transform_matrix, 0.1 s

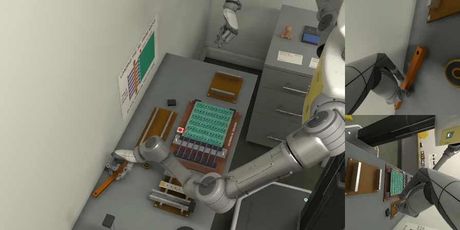R 513 -426 211, 48 43 -76, -67 74 0, 3, tips 16 37 135, 17 65 136, 7 47 80, -11 43 71. L 768 248 16, 29 57 -77, -92 39 -6, 8, tips 16 -34 134, 17 -68 136, 7 -48 80, -11 -43 71. Base. Camera 318 1043 1465, 17 -62 -77, -96 -28 1
right matrix: -0.567 -0.669 0.481 0.513 -0.514 0.744 0.428 -0.426 -0.644 -0.004 -0.765 0.211; gripper: 0.003; thumb: 0.016 0.037 0.135; index: 0.017 0.065 0.136; middle: 0.007 0.047 0.080; ring: -0.011 0.043 0.071
left matrix: -0.265 -0.920 0.289 0.768 -0.722 0.388 0.573 0.248 -0.639 -0.056 -0.767 0.016; gripper: 0.008; thumb: 0.016 -0.034 0.134; index: 0.017 -0.068 0.136; middle: 0.007 -0.048 0.080; ring: -0.011 -0.043 0.071
base: 0.000 0.000 0.000

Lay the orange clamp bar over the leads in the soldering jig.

right middle: 0.006 0.047 0.079; ring: -0.011 0.043 0.070
left matrix: -0.265 -0.920 0.289 0.768 -0.722 0.388 0.573 0.249 -0.639 -0.057 -0.767 0.016; gripper: 0.004; thumb: 0.016 -0.038 0.133; index: 0.017 -0.064 0.136
